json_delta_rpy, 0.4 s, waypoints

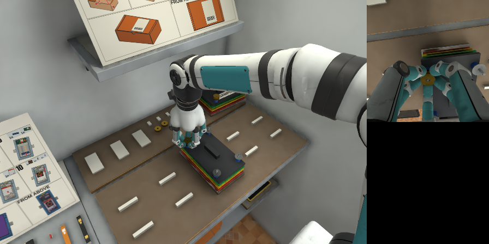R 548 26 111, 0 0 -100, -88 -47 0, 20, tips 0 -18 146, 18 -6 146, 10 15 146, -11 15 146, -18 -6 146. Base. Camera 186 309 648, 57 -42 -70, -60 -80 -1

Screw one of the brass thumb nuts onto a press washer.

{"arm": {"position": {"x": 0.2, "y": -0.1, "z": -0.8}, "rotation": {"roll": -0.1, "pitch": -0.2, "yaw": -8.7}, "grip": 0.15, "thumb": {"thumb_x": 0.0, "thumb_y": -3.0, "thumb_z": 0.2}, "index": {"index_x": 2.9, "index_y": -1.1, "index_z": 0.1}, "middle": {"middle_x": 1.7, "middle_y": 2.0, "middle_z": -0.7}, "ring": {"ring_x": -2.0, "ring_y": 2.0, "ring_z": -0.6}, "little": {"little_x": -2.4, "little_y": -0.8, "little_z": -0.7}}, "base": {"forward": 0.0, "left": -0.1, "turn_left": 0.0}}
